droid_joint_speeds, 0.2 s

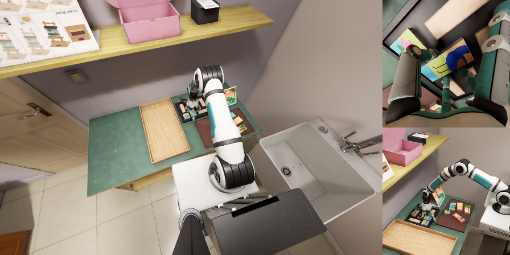R joints 3 65 79 0 34 79, 678 -35 34, 4 0 -100, 12 -99 1, 57, tips 0 -37 147, 108 -36 133, 21 30 147, -21 29 147, -110 -36 132. Torso joints 809. Base. Camera 8 168 938, 48 -14 -87, -27 -96 0

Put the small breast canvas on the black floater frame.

[0.00, -0.08, 0.04, 0.00, 0.04, 0.00, 0.62, 0.000, -0.005, 0.001, 0.000, 0.000, 0.000, 0.006, 0.001, 0.001, -0.006, 0.001, 0.001, 0.000, 0.000, 0.000, 0.000, 0.000, 0.000, 0.00]
